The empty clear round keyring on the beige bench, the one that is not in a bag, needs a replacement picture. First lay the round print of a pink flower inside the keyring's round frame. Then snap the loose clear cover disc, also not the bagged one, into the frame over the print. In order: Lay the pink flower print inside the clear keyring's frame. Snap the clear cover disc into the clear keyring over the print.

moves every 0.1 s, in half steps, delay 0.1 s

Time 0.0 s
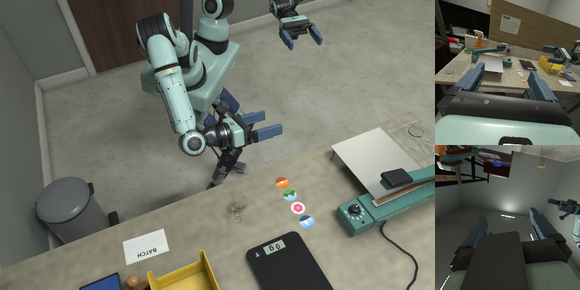C550 R527677419594507534466536587094e452624453 L564675506525507403403495475094e529609600

hold
R501492499e508492500 L501492499e501494501
R504476499e520474501 L504476499e506478500
R504458499e530452500 L504458499e510456499
R504448499e533436497 L504448499e517442495
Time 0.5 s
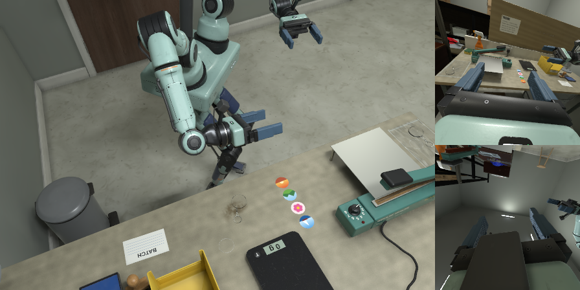C550 R527674419594507534466536587094e453623453 L564672506525507403403495475094e529608600

R503452500e533436494 L503452500e523440492
R499468501e528452495 L497470500e521456494
R494488503e520476498 L496488501
L493500501
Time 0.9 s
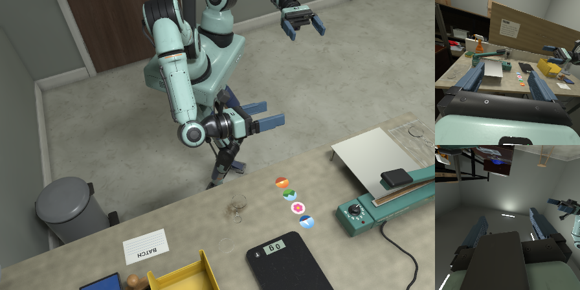C550 R528667419594507534466536587094e459612452 L565665505525507403403495475094e532599599

hold
hold
hold
hold
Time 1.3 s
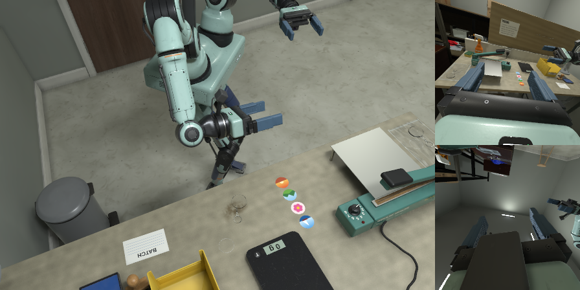C550 R526667420594507534466536587094e460612452 L564665506525507403403495475094e532598599

R509514492490498510497
R513532485477496519492
R522554474461494534500
R528570466449492545495
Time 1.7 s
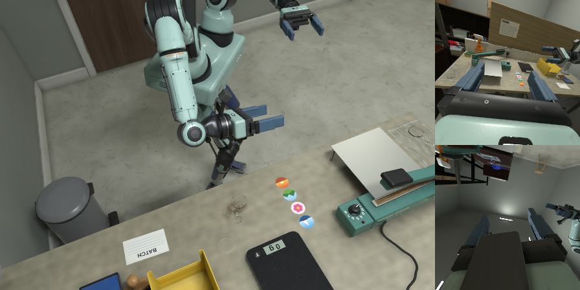C550 R528670418593515535462540584086e460612452 L564665506525507403403495475094e532598599

R530580458440490553500
R530582453437488556494
R530584450435488556500
R530582450435490556495
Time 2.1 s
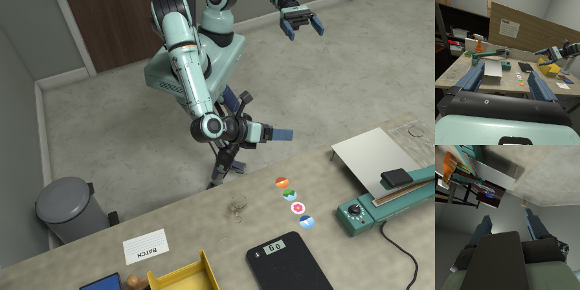C550 R534685411579555527442552563075e466611453 L564665506525507403403495475094e532598599

R529580449435490556500
R526576448435490556495
R523572448436490557500
R520570448435490556494
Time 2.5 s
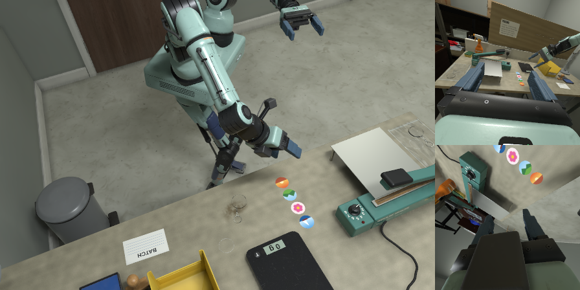C550 R538697403559581509425550542065e471611454 L564665506525507403403495475094e532598599

R518564452435490556500
R518562452439488555500
R524568455457490551500
R528582457482492545500
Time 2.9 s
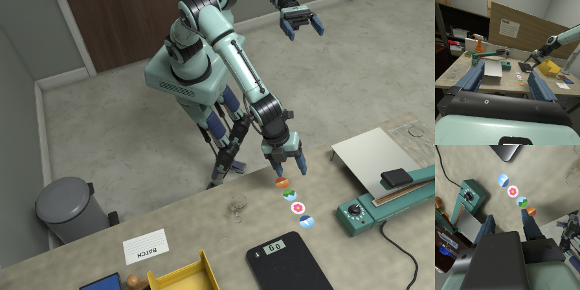C550 R541709395528593478408533520059e486613457 L564665506525507403403495475094e532598599

R530596461509496538500
R525604468527498535500
R519598477537500531500 L500500500
R515586486537500525500
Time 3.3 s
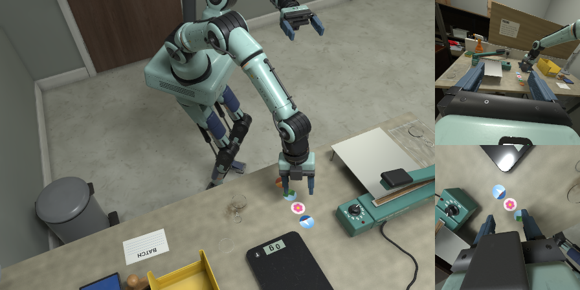C550 R546723389510598484403513519059e498626452 L564665506525507403403495475094e532598599

R512570492528500518500
R507558496
R503538497507500504500
R501520499
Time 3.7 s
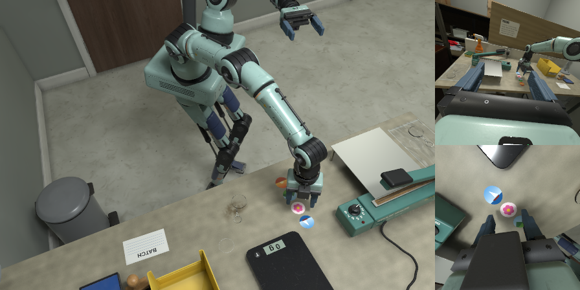C550 R547735388500600500402500520059e506651445 L564665506525507403403495475094e532598599

hold
hold
R500500500
hold
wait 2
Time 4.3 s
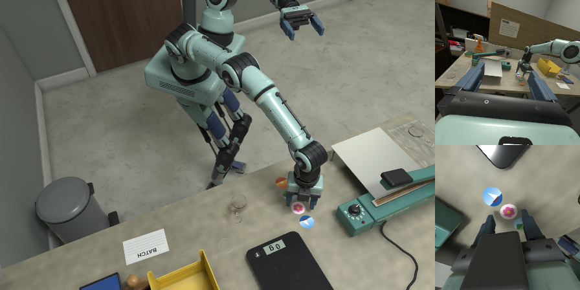C550 R547736388500600500402500520059e506653445 L564665506525507403403495475094e532598599

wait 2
R499518501500500500494
R496534504500500500493
R496542504
R497536503
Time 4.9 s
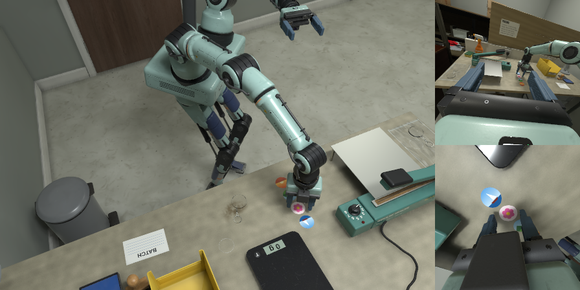C550 R547740388500600500402500520052e506654445 L564665506525507403403495475094e532598599

R499522501
hold
R500504500
R500504500500500500495
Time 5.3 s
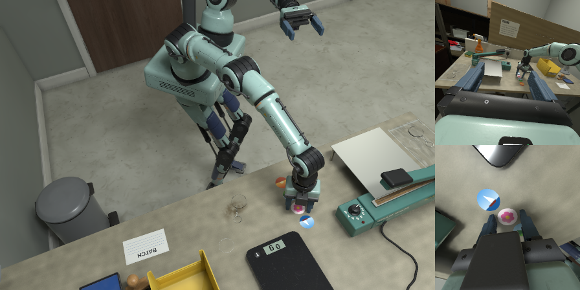C550 R547743388500600500402500520052e506656445 L564665506525507403403495475094e532598599

hold
hold
hold
R500504500500500500496
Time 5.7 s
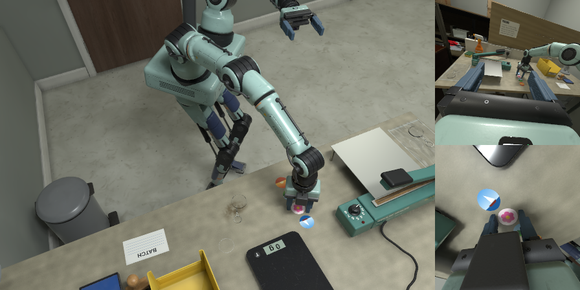C550 R547743388500600500402500520047e506656445 L564665506525507403403495475094e532598599

hold
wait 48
R500504500500500500495
hold
hold
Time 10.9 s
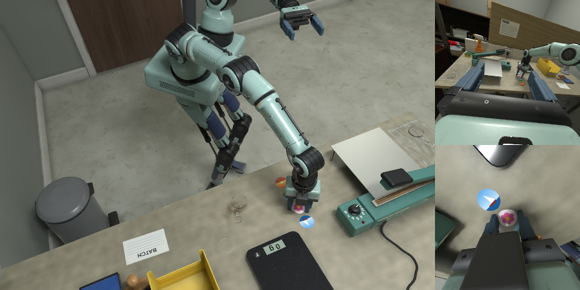C550 R547743388500600500402500520038e506656445 L564665506525507403403495475094e532598599

hold
R499504501500500500497
hold
hold
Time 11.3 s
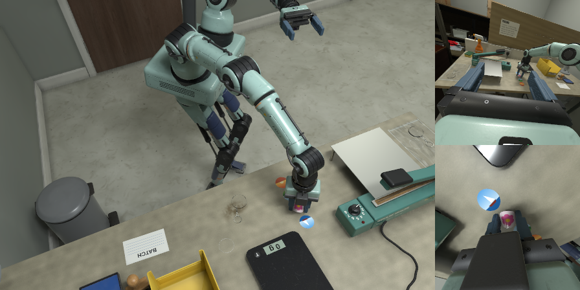C550 R547743388500600500402500520035e506655445 L564665506525507403403495475094e532598599

hold
R493484501499500499500
R486466500494500497500
R467450500485500492500
R449450501475500488500
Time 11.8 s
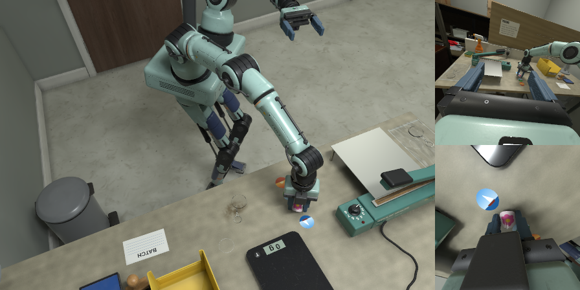C550 R546740388501600498402501520035e505648445 L564665506525507403403495475094e532598599

R428454505468500483500
R413456507462502480500
R403460511467502482500
R398468517
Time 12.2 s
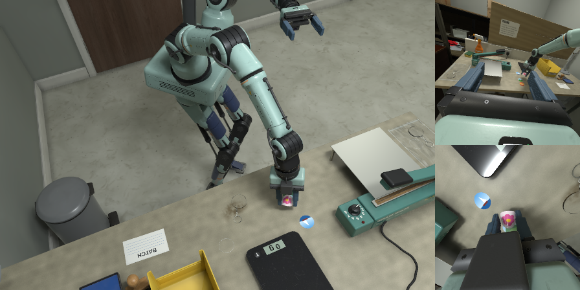C550 R534732389510597480403514519035e495626450 L564665506525507403403495475094e532598599

R393484521499500499500
R390498523520500509500
R392512525535500517500
R396518526542502521500
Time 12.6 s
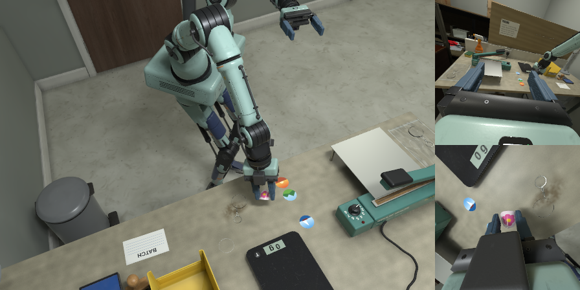C550 R519729391512597477403517519035e487619451 L564665506525507403403495475094e532598599

R412522523538502520500
R437530518525502515500
R463528510514500509500
R484520504
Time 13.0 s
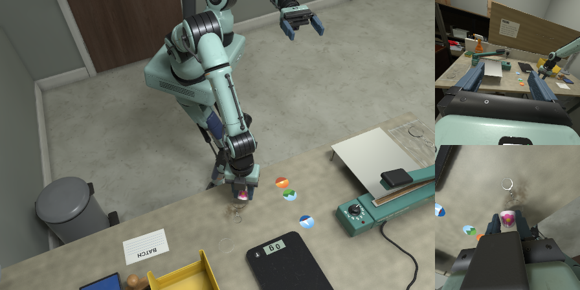C550 R504732395502600497402502522035e483622447 L564665506525507403403495475094e532598599

hold
hold
hold
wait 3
R500514503
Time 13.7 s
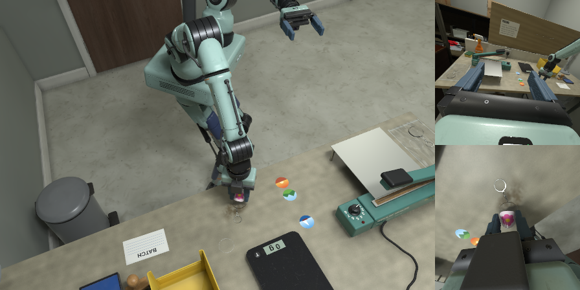C550 R502735395500600500402500521035e483624446 L564665506525507403403495475094e532598599

R498528504
R497536506
R497532503
R499522501
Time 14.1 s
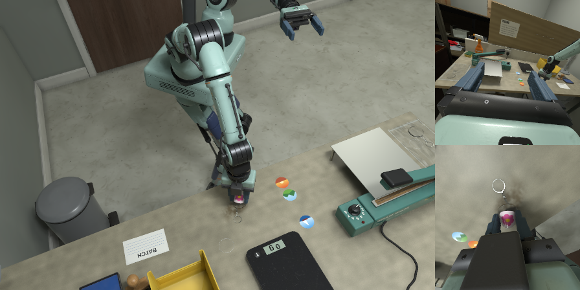C550 R501739396500600500402500522035e483626445 L564665506525507403403495475094e532598599

R500512500500500500504
hold
R500502500500500500503
hold
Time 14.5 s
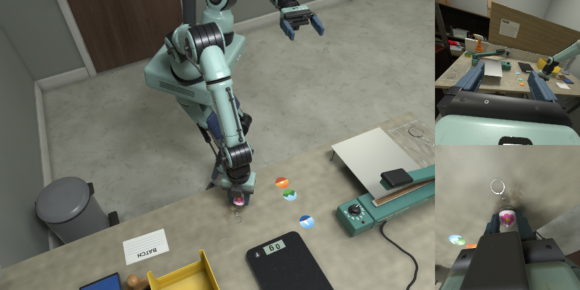C550 R501741396500600500402500522042e484628444 L564665506525507403403495475094e532598599

R500500500500500500504
hold
R500500500500500500506
hold
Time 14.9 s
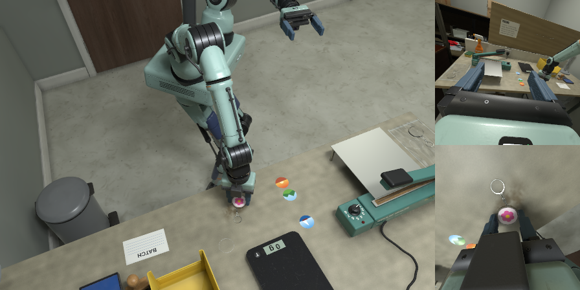C550 R501741396500600500402500522052e484628444 L564665506525507403403495475094e532598599

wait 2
R497480494
R495462486494500500504
R489450459481500504500
R482452434469500507504
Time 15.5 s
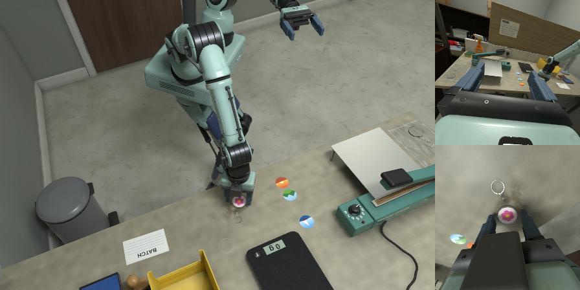C550 R501738395500600498402500522056e483625446 L564665506525507403403495475094e532598599

R476460410460500510500
R472464397457500510500
R470474389462500509500
R470484383470500506500
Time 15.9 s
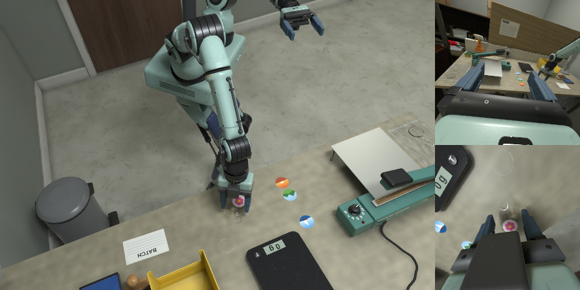C550 R498732383495598480402500522060e485623447 L564665506525507403403495475094e532598599

R468500379
R467514383491500503503
R473528410
R482534440
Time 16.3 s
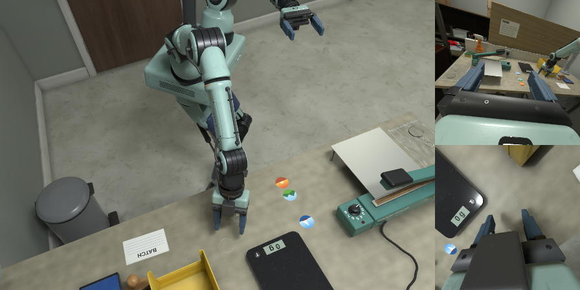C550 R493730363493594468402500522062e484632442 L564665506525507403403495475094e532598599

R491528470
hold
hold
hold
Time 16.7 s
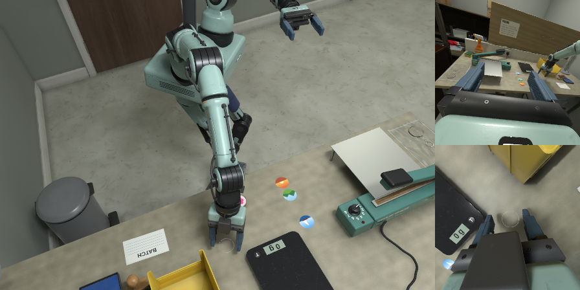C550 R490735355492594467402500522063e483640437 L564665506525507403403495475094e532598599

hold
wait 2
R499516501500500500494
R496530504500500500493
R496540504
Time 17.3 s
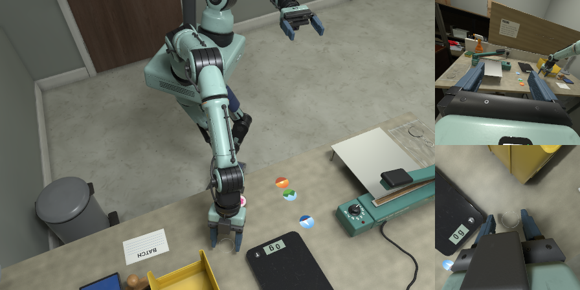C550 R490736356492594467402500522056e483640437 L564665506525507403403495475094e532598599

R497534503
R499522501
hold
R500502500
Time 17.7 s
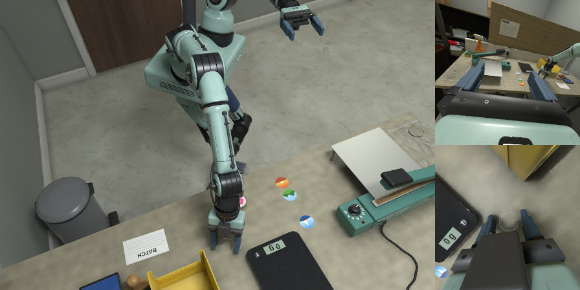C550 R490741356492594467402500522056e483644436 L564665506525507403403495475094e532598599

R500500500500500500494
hold
hold
hold
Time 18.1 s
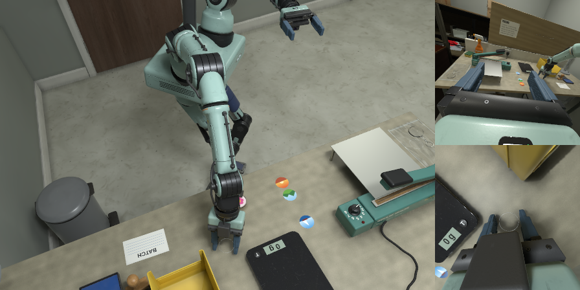C550 R490741356492594467402500522050e483644436 L564665506525507403403495475094e532598599

R500500500500500500496
hold
R500500500500500500497
hold
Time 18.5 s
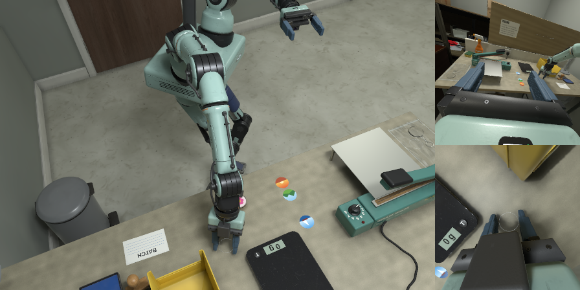C550 R490741356492594467402500522044e483644436 L564665506525507403403495475094e532598599

R500500500500500500497
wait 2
R501482504500500500496
R504464510500500500509
R512448536
R518444563
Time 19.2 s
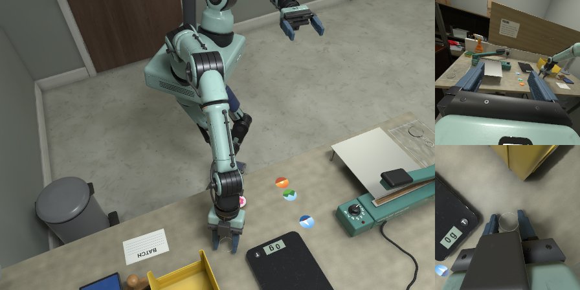C550 R490739356493594467402500522044e483642437 L564665506525507403403495475094e532598599

R527446587
R532452601
R535468610
R536486614501498499500
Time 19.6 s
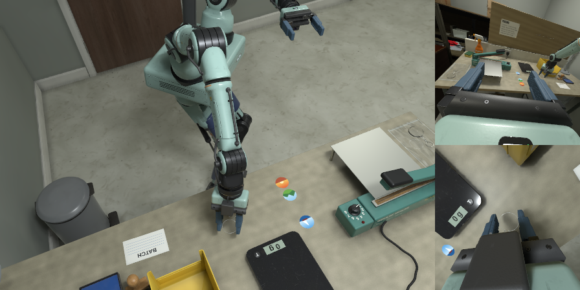C550 R494730368493594467402500521044e486628445 L564665506525507403403495475094e532598599

R535504610
R531516600
R523528574
R514532547
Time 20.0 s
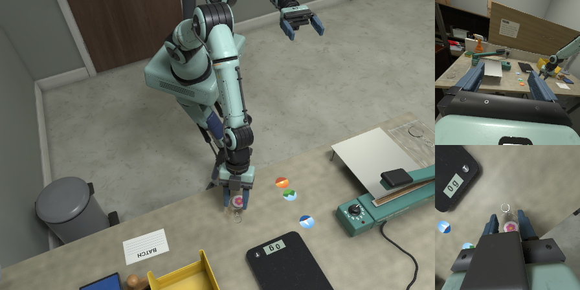C550 R499729386494594467402501521044e490618454 L564665506525507403403495475094e532598599

R506526521
hold
hold
hold
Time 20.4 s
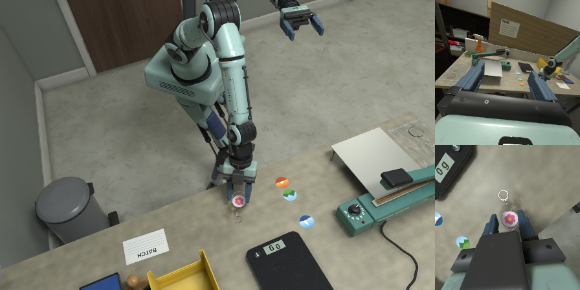C550 R501733392493594467402500521044e494619456 L564665506525507403403495475094e532598599

hold
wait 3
R499514501
R498528504
R497536506
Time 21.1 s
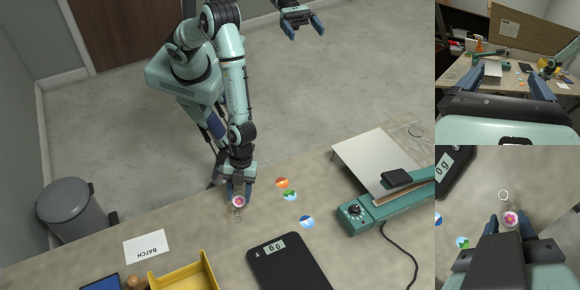C550 R501734392493594467402500521044e495620455 L564665506525507403403495475094e532598599

R498532504
R500522503
hold
R500504500
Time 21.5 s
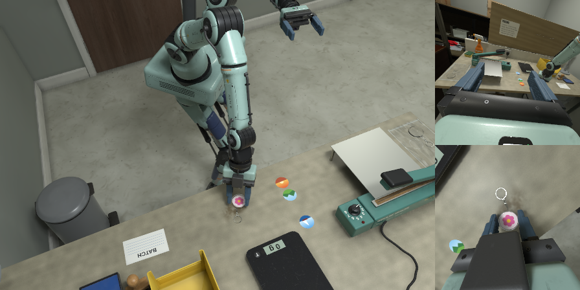C550 R501739393493594467402500521044e496622454 L564665506525507403403495475094e532598599

R500502500500500500510
R500502500500500500503
R500500500500500500508
hold
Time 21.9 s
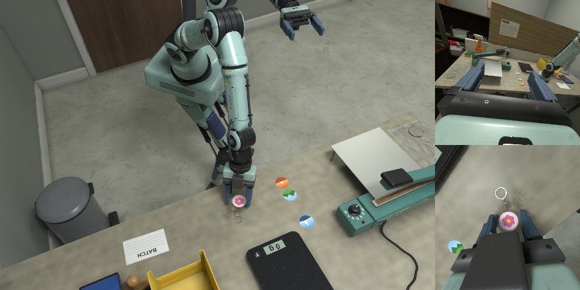C550 R501740393493594467402500521047e496623454 L564665506525507403403495475094e532598599

hold
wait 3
R500496500
R500492500500500500483
R500490497
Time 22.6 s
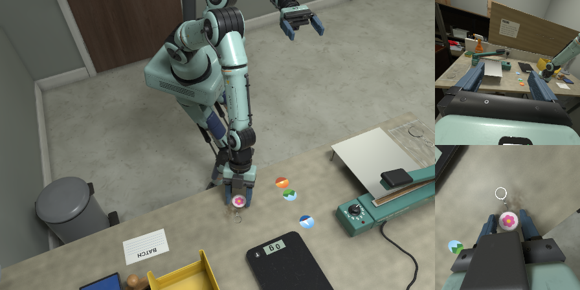C550 R501740393493594467402500521052e496622454 L564665506525507403403495475094e532598599

R499494496
hold
R499500496
hold
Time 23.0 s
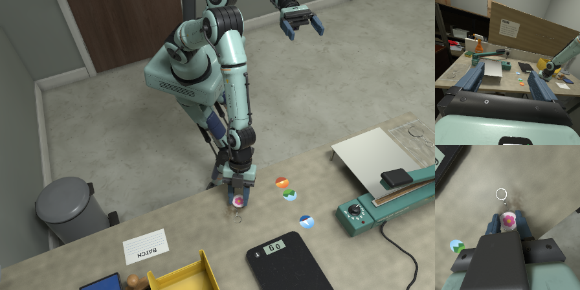C550 R501738393493594467402500521035e495622454 L564665506525507403403495475094e532598599

R499500499500500500473
hold
hold
hold
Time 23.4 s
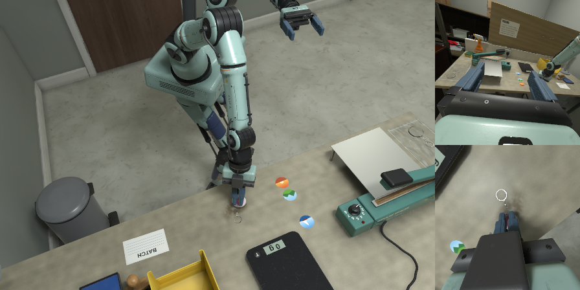C550 R500739392493594467402500521006e495622454 L564665506525507403403495475094e532598599

hold
R500504500
R500510500
R500516500
R501518499
R501518499
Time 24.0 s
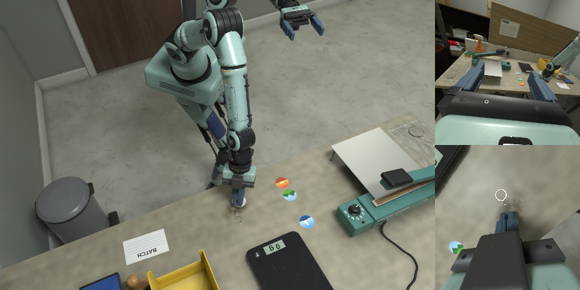C550 R500740392493594467402500521006e496623453 L564665506525507403403495475094e532598599

R501522499
R500526497
R500530497
hold
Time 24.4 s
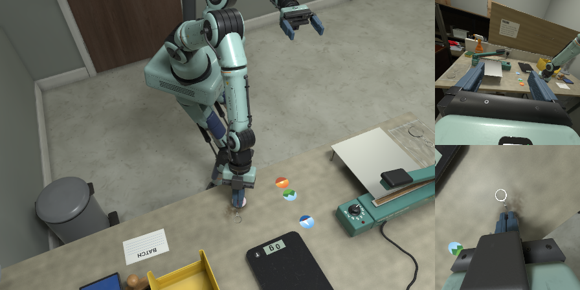C550 R500740392494594467402501521006e496623453 L564665506525507403403495475094e532598599

hold
hold
R501506499
R503484500500500500518
R500458508500500497500
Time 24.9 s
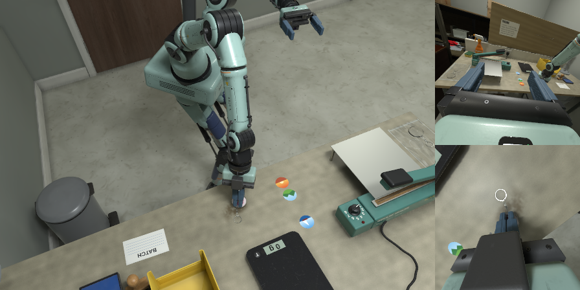C550 R500740392494594467402501521006e496624453 L564665506525507403403495475094e532598599

R498434521500498492539
R493414534500498486500
R490408542502496482528
R490408545503496480500
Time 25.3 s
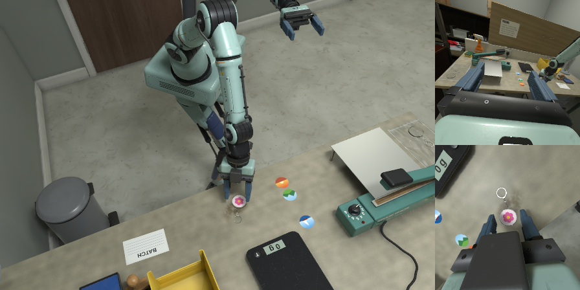C550 R500730396498594467402505520068e487612459 L564665506525507403403495475094e532598599

R490412545502496482513
R492426538502498484500
R493442531502498487500
R495466518
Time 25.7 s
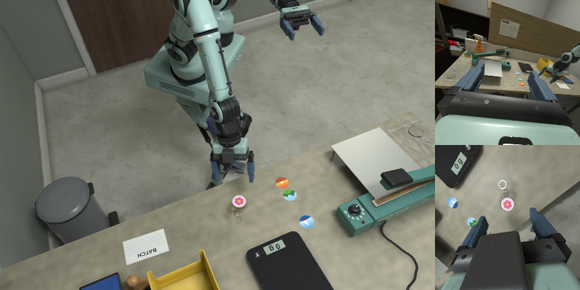C550 R498717402508594468403514518094e476604464 L564665506525507403403495475094e532598599

hold
hold
hold
hold
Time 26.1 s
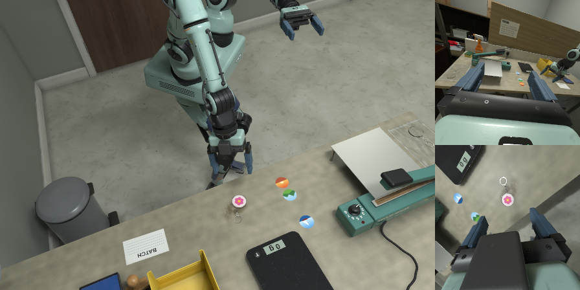C550 R498713404511594469403517518094e471601467 L564665506525507403403495475094e532598599

hold
hold
hold
hold
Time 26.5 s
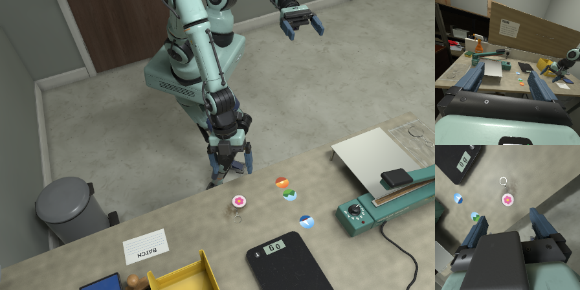C550 R498713404511594469403517518094e471601467 L564665506525507403403495475094e532598599

hold
hold
hold
hold
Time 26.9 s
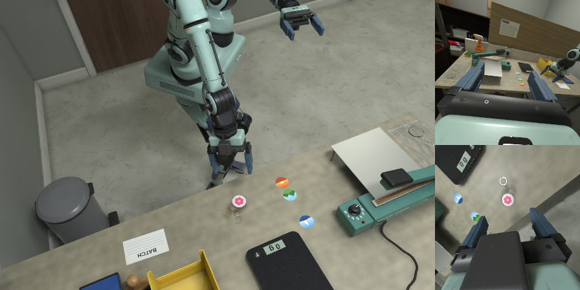C550 R498713404511594469403517518094e471601467 L564665506525507403403495475094e532598599

done
